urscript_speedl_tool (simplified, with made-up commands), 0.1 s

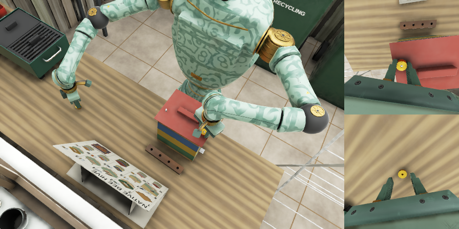R -394 1120 645, 0 100 0, 46 0 -89, 46. L 187 918 411, 0 100 1, -62 -1 79, 25. Base. Camera 1175, 6 88 47, 100 -7 0

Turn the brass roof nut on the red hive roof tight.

right: speedl(in_tool([0.000, 0.000, 0.000, 0.00, 0.00, 0.00]), a=5)
right: rq_move(147)
left: speedl(in_tool([0.003, 0.003, 0.002, 0.00, 0.00, 2.17]), a=5)
left: rq_move(215)
set_base([0.000, 0.000, 0.00])
